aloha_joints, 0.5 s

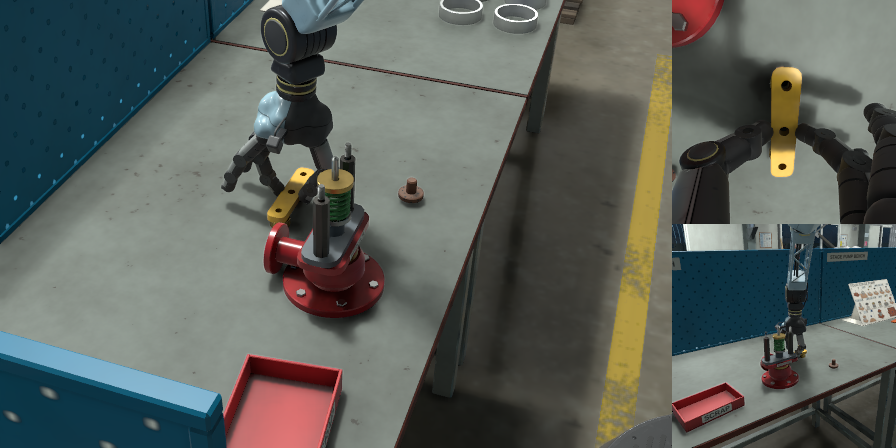R joints -25 76 -28 77 50 35 -29, 830 105 37, 6 0 -100, 100 8 6, 24, tips 0 -25 175, 30 97 175, 0 23 178, -30 96 175. Torso joints 753. Camera 277 1169 881, 32 -72 -61, -91 -42 1
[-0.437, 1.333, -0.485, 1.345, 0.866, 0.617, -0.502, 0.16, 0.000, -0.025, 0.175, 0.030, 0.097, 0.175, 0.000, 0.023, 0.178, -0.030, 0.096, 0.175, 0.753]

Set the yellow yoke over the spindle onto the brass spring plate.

[-0.508, 1.161, -0.537, 1.488, 0.834, 0.667, -0.487, 0.06, 0.000, -0.007, 0.170, 0.030, 0.094, 0.176, 0.000, -0.004, 0.167, -0.030, 0.095, 0.176, 0.752]
